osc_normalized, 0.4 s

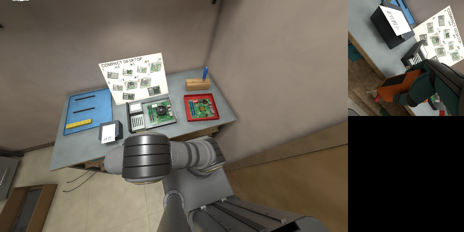R 243 322 66, -1 -21 -98, 100 0 -1, 36, tips 12 13 104, 18 62 105, 4 62 105. Base. Camera 3 142 744, 48 -14 -86, -28 -96 0

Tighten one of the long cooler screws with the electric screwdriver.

[-0.170, 0.002, 0.000, 0.000, 0.000, 0.000, 0.47, 0.000, 0.000, 0.000, 0.000, 0.000, 0.000, 0.000, 0.000, 0.000, 0.000, 0.000, 0.000]
